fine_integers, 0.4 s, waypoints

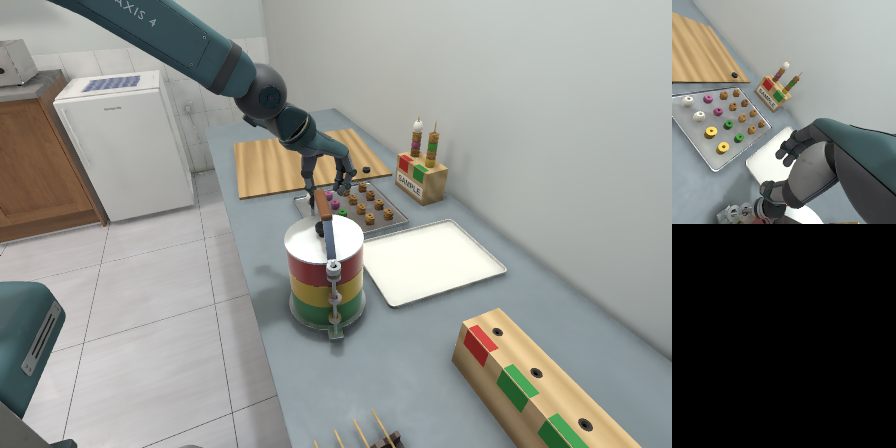R 240 -548 1041, 0 0 -100, 29 -96 0, 35, tips 20 21 124, 23 71 125, 6 71 125. Base. Camera -330 -410 1382, 78 -21 -58, -28 -96 -2
23992,-54828,104061,-31059,-4547,31,3528,2003,2064,12444,2344,7126,12497,613,7059,12488,0,0,0

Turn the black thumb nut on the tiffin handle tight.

21708,-55779,104022,-31134,-3981,8,3250,1072,2403,12422,2342,7127,12494,617,7108,12456,-5,0,-3
